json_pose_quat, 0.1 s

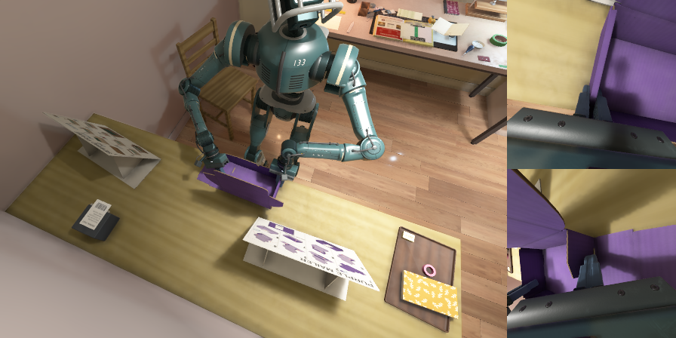R 500 -125 33, 41 53 -74, 12 -84 -53, 0. L 432 126 44, 32 0 -95, 0 -100 0, 9. Base. Camera 854 187 1007, -41 -18 -89, -38 93 -2
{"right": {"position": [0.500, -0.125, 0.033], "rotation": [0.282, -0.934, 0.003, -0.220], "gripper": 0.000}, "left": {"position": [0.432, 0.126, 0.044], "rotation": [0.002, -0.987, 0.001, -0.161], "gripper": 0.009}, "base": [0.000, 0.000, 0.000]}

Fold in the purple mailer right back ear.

{"right": {"position": [0.507, -0.097, 0.032], "rotation": [0.205, -0.955, 0.005, -0.216]}, "left": {"position": [0.431, 0.126, 0.038], "rotation": [0.000, -0.987, -0.004, -0.158], "gripper": 0.000}}
